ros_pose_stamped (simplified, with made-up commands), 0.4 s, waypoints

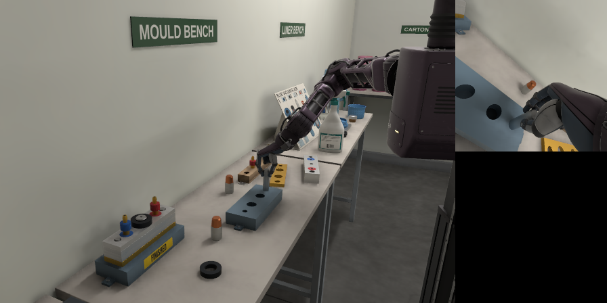R 414 -303 101, 1 -2 -100, 92 -38 2, 11, tips 13 27 104, 21 48 105, 5 53 105, -9 36 47, -18 35 43. Base. Camera 365 852 559, 14 -94 -32, -99 -15 0
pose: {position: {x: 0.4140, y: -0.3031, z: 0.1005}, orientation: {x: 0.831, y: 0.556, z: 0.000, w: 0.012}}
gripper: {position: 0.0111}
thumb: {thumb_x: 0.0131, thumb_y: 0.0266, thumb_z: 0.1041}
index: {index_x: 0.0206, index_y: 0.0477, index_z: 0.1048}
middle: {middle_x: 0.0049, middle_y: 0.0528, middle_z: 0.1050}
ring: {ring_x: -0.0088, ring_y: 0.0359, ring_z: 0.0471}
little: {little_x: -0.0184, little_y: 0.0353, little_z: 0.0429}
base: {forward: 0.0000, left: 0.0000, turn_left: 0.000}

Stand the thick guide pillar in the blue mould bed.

pose: {position: {x: 0.4135, y: -0.3035, z: 0.0961}, orientation: {x: 0.831, y: 0.556, z: -0.001, w: 0.011}}
gripper: {position: 0.0002}
thumb: {thumb_x: 0.0141, thumb_y: 0.0423, thumb_z: 0.0989}
index: {index_x: 0.0183, index_y: 0.0407, index_z: 0.1026}
middle: {middle_x: 0.0053, middle_y: 0.0443, middle_z: 0.1020}
ring: {ring_x: -0.0090, ring_y: 0.0362, ring_z: 0.0470}
little: {little_x: -0.0181, little_y: 0.0353, little_z: 0.0430}
base: {forward: -0.0001, left: -0.0002, turn_left: 0.000}
